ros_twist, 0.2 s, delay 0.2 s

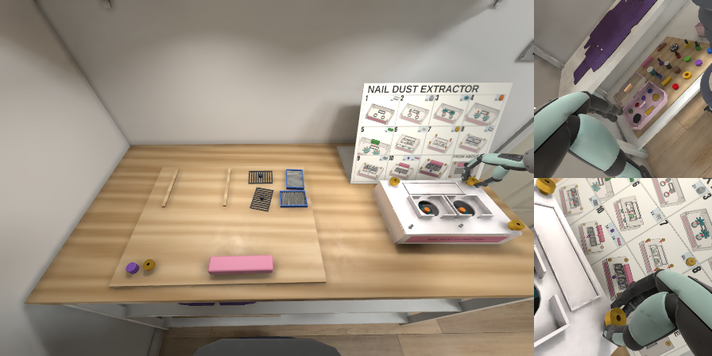R 544 -584 881, 0 1 -100, 92 38 0, 18, tips 13 23 104, 20 53 106, 5 54 104. L 70 331 469, 0 0 -100, -100 0 0, 81, tips 13 10 103, 18 -89 104, 3 -89 105. Base. Head 0 38. Camera 174 -1 1312, 66 0 -75, 0 -100 0

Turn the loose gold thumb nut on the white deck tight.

right_twist: {linear: {x: -0.001, y: 0.007, z: -0.005}, angular: {x: 0.01, y: 0.02, z: -1.83}}
right_gripper: {position: 0.003}
right_thumb: {thumb_x: 0.003, thumb_y: 0.006, thumb_z: 0.000}
right_index: {index_x: -0.001, index_y: -0.006, index_z: -0.002}
right_middle: {middle_x: 0.004, middle_y: -0.005, middle_z: -0.001}
left_twist: {linear: {x: 0.000, y: 0.000, z: 0.000}, angular: {x: 0.00, y: 0.00, z: 0.00}}
left_gripper: {position: 0.081}
left_thumb: {thumb_x: 0.000, thumb_y: 0.000, thumb_z: 0.000}
left_index: {index_x: 0.000, index_y: 0.000, index_z: 0.000}
left_middle: {middle_x: 0.000, middle_y: 0.000, middle_z: 0.000}
cmd_vel: {linear: {x: 0.000, y: 0.000}, angular: {z: 0.00}}
head: {pan: 0.00, tilt: 0.00}
